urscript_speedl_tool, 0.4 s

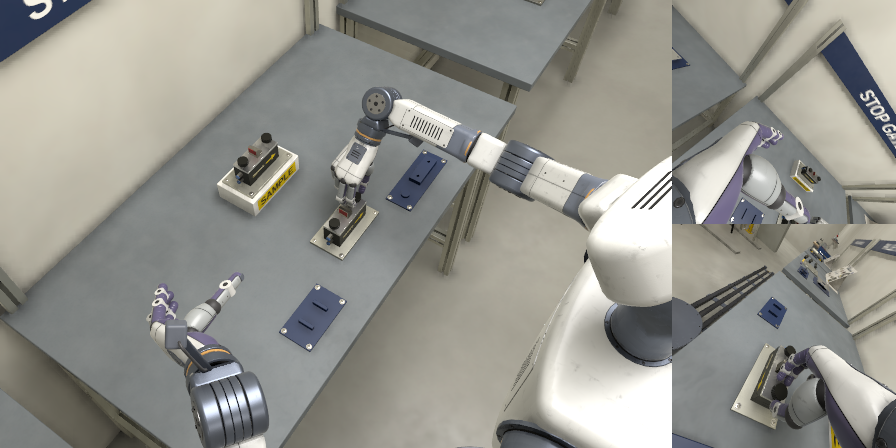R 42 1095 856, -1 100 0, -61 0 -79, 28, tips 15 25 124, 23 68 125, 6 68 125, -10 40 66, -22 40 59. L -190 732 413, 15 25 96, 92 -39 -4, 96, tips 15 12 123, 21 -106 124, 4 -106 125, -13 -107 122, -28 -104 102. Camera 1175, 0 82 58, 100 0 0

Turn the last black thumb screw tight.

speedl(in_tool([-0.002, 0.002, 0.003, 0.00, 0.00, 0.00]), a=5) # right
rq_move(182) # right
set_thumb([0.000, 0.000, 0.000]) # right
set_index([0.000, 0.000, 0.000]) # right
set_middle([0.000, 0.000, 0.000]) # right
set_ring([0.000, 0.000, 0.000]) # right
set_little([0.000, 0.000, 0.000]) # right
speedl(in_tool([0.000, 0.000, 0.000, 0.00, 0.00, 0.00]), a=5) # left
rq_move(0) # left
set_thumb([0.000, 0.000, 0.000]) # left
set_index([0.000, 0.000, 0.000]) # left
set_middle([0.000, 0.000, 0.000]) # left
set_ring([0.000, 0.000, 0.000]) # left
set_little([0.000, 0.000, 0.000]) # left
